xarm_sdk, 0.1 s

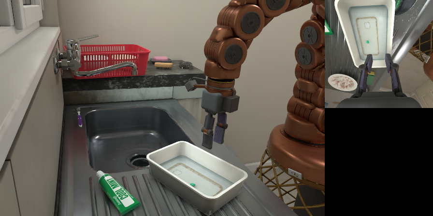R 497 126 137, 1 0 -100, -91 -42 -1, 34. Camera 812 666 448, -29 -89 -35, -95 29 4
arm.set_servo_cartesian([497.0, 126.0, 136.8, -179.6, -0.2, -65.2])
arm.set_gripper_position(302)

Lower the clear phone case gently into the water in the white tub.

arm.set_servo_cartesian([497.8, 125.4, 164.9, -179.8, -0.3, -65.3])
arm.set_gripper_position(619)
